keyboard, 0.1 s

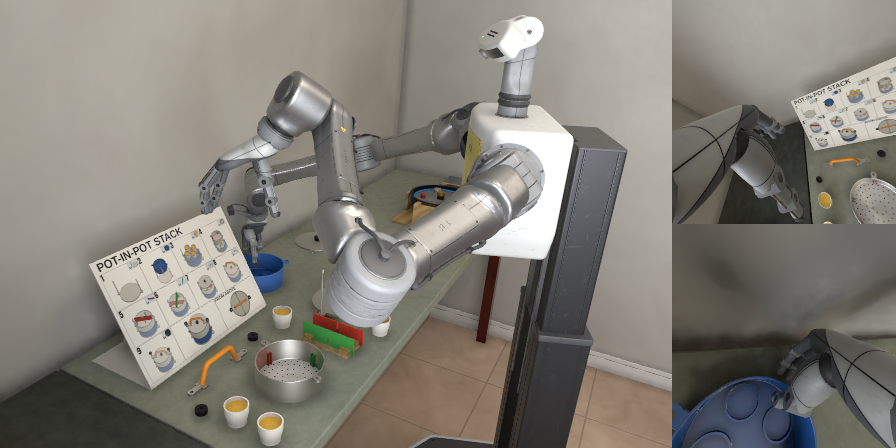R -230 790 1575, 13 93 -34, -33 36 87, 25, tips 15 30 134, 25 72 135, 7 71 135, -11 43 71. L -156 378 971, 0 100 0, 99 0 -13, 104, tips 9 10 133, 25 -112 135, 6 -113 135, -11 -113 131. Base. Camera 822, 1 39 92, 100 -4 0

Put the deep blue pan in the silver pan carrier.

R> x1 thumb 0 1 0 index -1 -1 0 middle 0 -1 0
